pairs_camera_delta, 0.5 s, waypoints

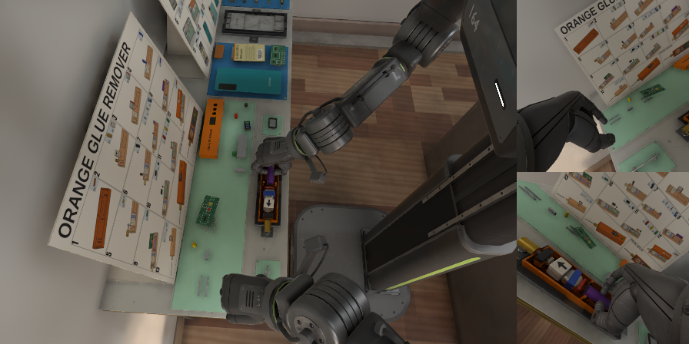R 25 2 752, -2 45 89, -99 -12 3, 4, tips 14 26 91, 16 49 92, 5 37 53, -9 36 47, -18 35 43. L -21 181 534, -1 25 97, 100 7 0, 9, tips 12 -24 105, 13 -55 105, 6 -36 62, -8 -34 55, -18 -32 50. Base. Camera 687, 2 -45 -89

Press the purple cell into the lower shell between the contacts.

R: position x=+0 y=+0 z=+1 rotation rx=+0.0 ry=+0.1 rz=-0.1 grip=+3 thumb thumb_x=+0 thumb_y=-2 thumb_z=+0 index index_x=+0 index_y=+2 index_z=+0 middle middle_x=+0 middle_y=+0 middle_z=+0 ring ring_x=+0 ring_y=+0 ring_z=+0 little little_x=+0 little_y=+0 little_z=+0 | L: position x=+0 y=+0 z=+0 grip=+1 thumb thumb_x=+0 thumb_y=+0 thumb_z=+0 index index_x=+0 index_y=+1 index_z=+0 middle middle_x=+0 middle_y=+0 middle_z=+0 ring ring_x=+0 ring_y=+0 ring_z=+0 little little_x=+0 little_y=+0 little_z=+0 | base forward=+0 left=+0 turn_left=+0.0
